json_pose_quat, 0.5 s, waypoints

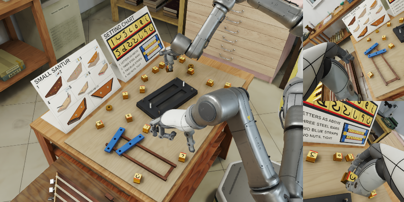R 686 -14 932, 0 0 -100, 66 -75 0, 20, tips 16 32 134, 25 69 135, 6 69 135, -11 47 60. L 380 558 1154, 0 0 -100, -100 0 0, 104, tips 9 10 133, 26 -112 135, 6 -113 135, -11 -43 72. Base. Camera 163 1063 1843, 36 -62 -70, -86 -50 0
{"right": {"position": [0.686, -0.014, 0.932], "rotation": [0.002, 0.935, 0.355, -0.002], "gripper": 0.020, "thumb": [0.016, 0.032, 0.134], "index": [0.025, 0.069, 0.135], "middle": [0.006, 0.069, 0.135], "ring": [-0.011, 0.047, 0.060]}, "left": {"position": [0.380, 0.558, 1.154], "rotation": [0.002, 0.707, -0.707, 0.000], "gripper": 0.104, "thumb": [0.009, 0.010, 0.133], "index": [0.026, -0.112, 0.135], "middle": [0.006, -0.113, 0.135], "ring": [-0.011, -0.043, 0.072]}, "base": [0.000, 0.000, 0.000]}

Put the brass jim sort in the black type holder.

{"right": {"position": [0.675, 0.043, 0.932], "rotation": [-0.001, 0.722, 0.692, -0.002], "gripper": 0.006, "thumb": [0.017, 0.053, 0.127], "index": [0.024, 0.059, 0.132], "middle": [0.006, 0.059, 0.131]}, "left": {"position": [0.380, 0.557, 1.154]}}
